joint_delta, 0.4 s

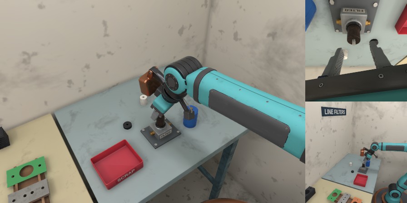R joints 3 -28 124 1 59 -11, 463 -22 124, 43 -1 -90, -11 99 -7, 55. Camera 65 360 674, 56 -49 -67, -68 -73 -3

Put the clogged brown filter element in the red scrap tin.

R502498557491421614500
